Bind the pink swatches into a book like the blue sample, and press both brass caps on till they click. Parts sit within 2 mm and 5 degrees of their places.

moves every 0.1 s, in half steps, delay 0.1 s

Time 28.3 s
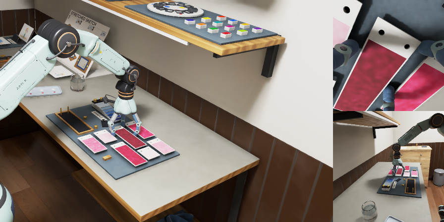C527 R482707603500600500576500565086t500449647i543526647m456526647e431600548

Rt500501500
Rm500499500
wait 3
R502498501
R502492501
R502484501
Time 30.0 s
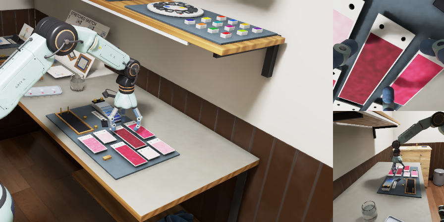C527 R482701604500600500576500565086t500449647i544526647m456525647e430598547

R501528498
R501528498
R500518500
hold
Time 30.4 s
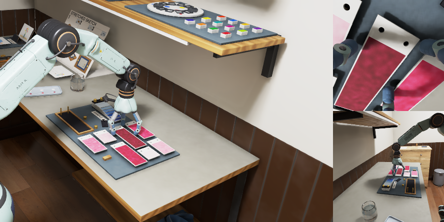C527 R482707603500600500576500565086t500449647i544526647m456525647e431600548

hold
hold
Rt500508500i495497500m505497500
hold
hold
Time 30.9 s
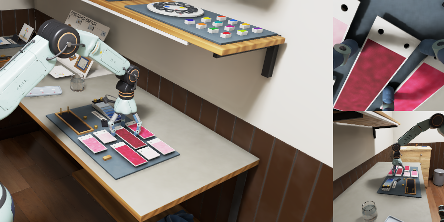C527 R482707603500600500576500565084t500451647i544525647m456525647e431600549

Rt500504499i496498500m503498500
Rt500506499i495496500m505497500
Rt500508498i494495499m506496499
Rt500509498i494493499m507495499
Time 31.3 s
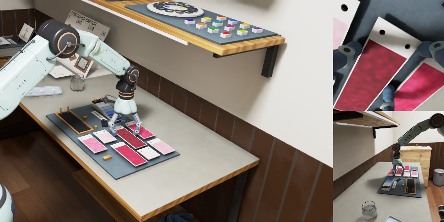C527 R482707603500600500576500565076t500455647i540524647m460524647e431600549

Rt500510498i494493498m506494499
Rt500511498i495492498m504492499
hold
hold
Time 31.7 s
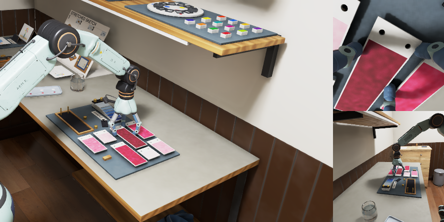C527 R482707603500600500576500565072t500456646i537523646m463524646e431600549

R500484500
R497466501
R480452508
R458452518
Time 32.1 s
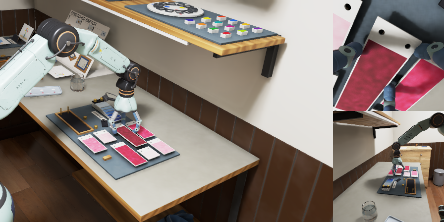C527 R482704603500600500576500565071t500456646i537522646m463523646e430599548

R432468527
R412488535
R405498541
R403500540501502503500
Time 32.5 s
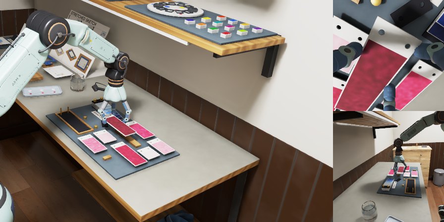C527 R468697609501600500576500565071t500456646i537522646m463523646e422593548

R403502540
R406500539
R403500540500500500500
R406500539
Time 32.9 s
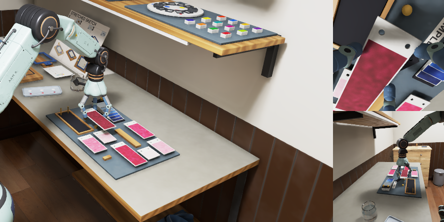C527 R447697618500600500576500565071t500456646i537522646m463523646e414590551

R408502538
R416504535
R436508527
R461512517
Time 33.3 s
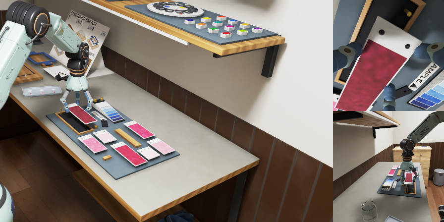C527 R428698626500600500576500565071t500456646i537522646m463523646e406590554

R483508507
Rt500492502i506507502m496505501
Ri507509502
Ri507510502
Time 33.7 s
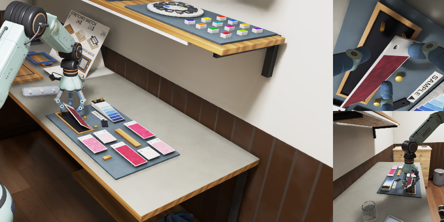C527 R422699628500600500576500564059t500465645i534517645m465517646e404590556

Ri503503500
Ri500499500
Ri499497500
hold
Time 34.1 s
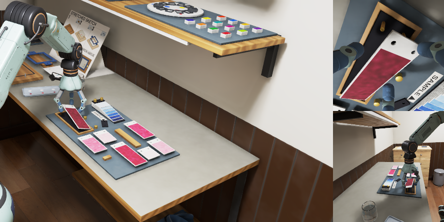C527 R422699628500600500576500565074t500457647i541525647m461522647e404590556

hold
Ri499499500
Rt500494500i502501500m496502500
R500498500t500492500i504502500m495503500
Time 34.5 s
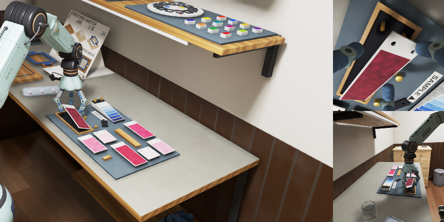C527 R422699628500600500576500565074t500457647i540523647m461522647e404590556

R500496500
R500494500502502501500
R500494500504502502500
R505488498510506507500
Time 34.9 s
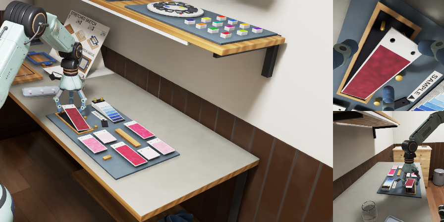C527 R422699628500600500576500564084t500449647i543525647m457525647e404590556

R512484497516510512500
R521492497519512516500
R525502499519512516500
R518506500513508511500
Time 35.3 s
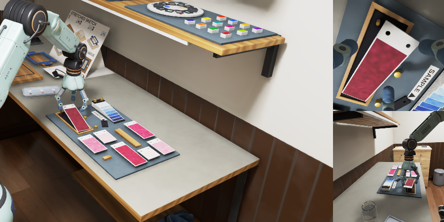C527 R425696628492599511581500559085t500449647i544525647m456525647e406587551

hold
hold
hold
R500510500501500498500
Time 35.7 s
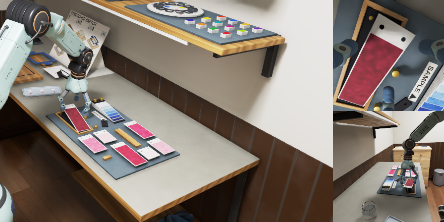C527 R427697628488598517583500556085t500449647i544525647m456525647e408587550

R497522501502500496500
R496528503
R497526505
R498518504
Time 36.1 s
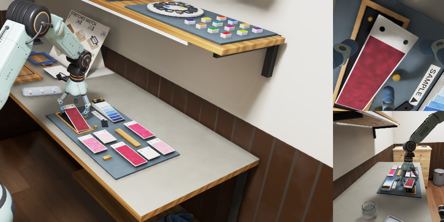C527 R426700628490598518583499556085t500449647i544525647m456525647e408588551

hold
hold
hold
Rt500508500i495498500m505497500
hold
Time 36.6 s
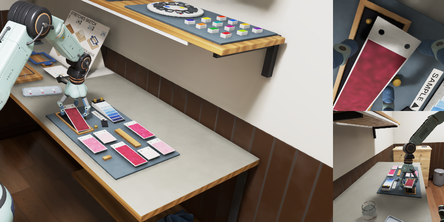C527 R426703629490598518583499556085t500449647i544525647m456525647e409589552

Ri496498500
Rt500505500i498498500
Rt500506499i497496500m504497500
Rt500508498i496495499m504496499
Rt500509498i495494499m505495499
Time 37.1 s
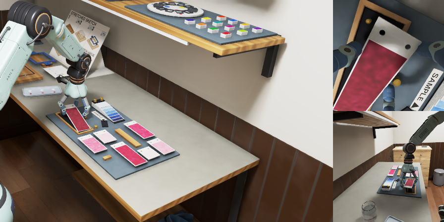C527 R426703629490598518583499556075t500455647i540524647m461524647e409589552

Rt500510497i495493498m505494498
Rt500511498i495492498m504493499
hold
hold
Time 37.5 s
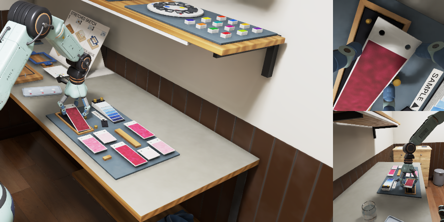C527 R426703629490598518583499556073t500456646i538523646m462523646e409589552

R500492500499498497500
R500484500495496496500
R491484500488492492500
R484488501481488489500
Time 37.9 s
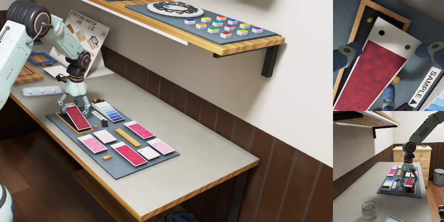C527 R426701628492599515581498558073t500456646i538523646m462523646e408588552

R480494499479488488500
R482496500482488487500
R489498499488492492500
hold
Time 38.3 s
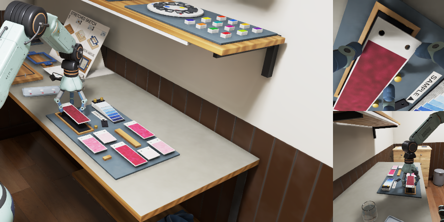C527 R422699628500600501576499565073t500456646i538523646m462523646e404590556

R500500500498500499500
hold
hold
hold
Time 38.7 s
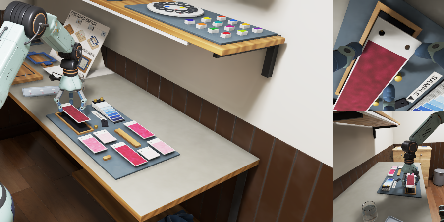C527 R422699628500600500576500565073t500456646i538523646m462523646e404590556

hold
R498504499
R496506500500502500500
R496504500
hold
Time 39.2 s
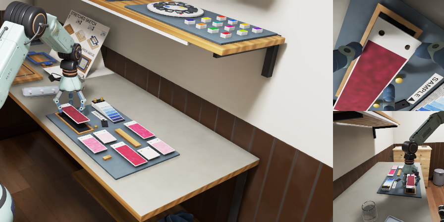C527 R422700628500600500576500565073t500456646i538523646m462523646e404591557

hold
hold
R502498501
hold
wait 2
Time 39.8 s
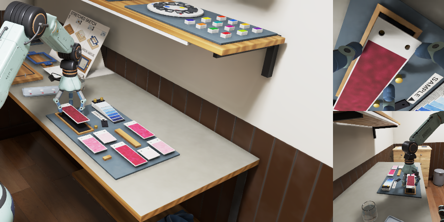C527 R422700628500600500576500565073t500456646i538523646m462523646e404591557

R503500499
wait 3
R503502499
hold
R503506499
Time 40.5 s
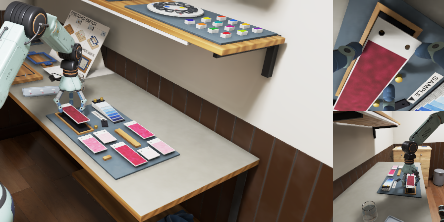C527 R422700628500600500576500565073t500456646i538523646m462523646e404591557

R500508500
R500508500
hold
R500500500
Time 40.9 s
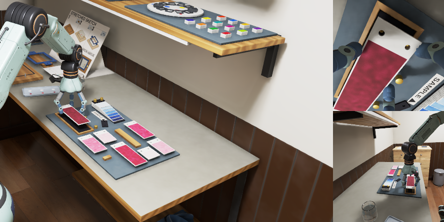C527 R423701628500600500576500565073t500456646i538523646m462523646e404591557

hold
hold
R500498500498500499500
R500494500
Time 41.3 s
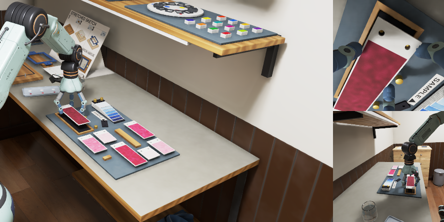C527 R423701628500600500576500565073t500456646i538523646m462523646e404591557

R497494501498500499500
R497496501
R497502501
R500508500
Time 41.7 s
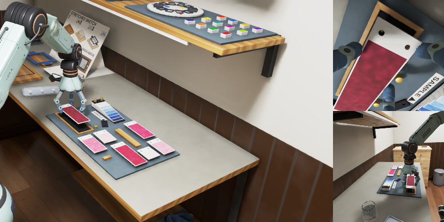C527 R422700628501600499576500565073t500456646i538523646m462523646e404591557

hold
hold
hold
R500504500
